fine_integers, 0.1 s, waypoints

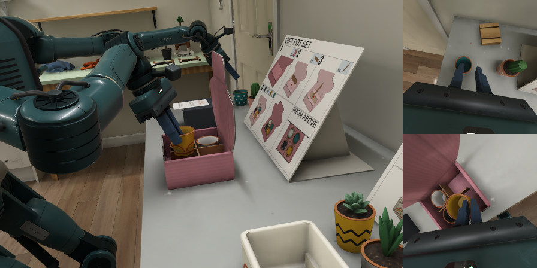R 452 -110 110, 38 -4 -92, -44 -89 -14, 6. L 709 415 128, 59 11 -80, 0 -99 -13, 26. Base. Camera 432 -792 363, 10 93 -35, 98 -14 -10
45213,-11026,10955,-29401,7308,-5976,625,70870,41520,12761,-28686,569,-9344,2611,0,0,0

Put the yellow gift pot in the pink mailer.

45198,-10833,9625,-29454,7281,-5935,18,70857,41451,12735,-28758,525,-9298,2611,5,13,0
